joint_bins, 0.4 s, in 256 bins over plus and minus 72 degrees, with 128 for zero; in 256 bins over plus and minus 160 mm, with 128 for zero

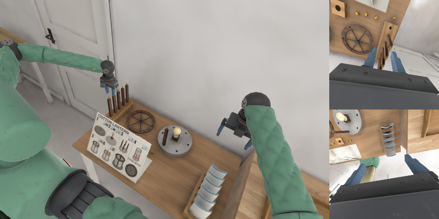R joints 3 113 10 114 116 -91 26, 569 -551 1350, 0 0 -100, 0 -100 0, 110. L joints 98 54 -104 113 -89 80 -118, 716 252 1063, 0 -1 -100, -5 100 -1, 40. Torso joints 768. Base. Camera 2 -463 1981, 63 26 -73, 49 -86 11

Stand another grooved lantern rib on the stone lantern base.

128 128 128 128 128 128 128 255 124 130 127 127 125 125 120 93 128 128 128 128
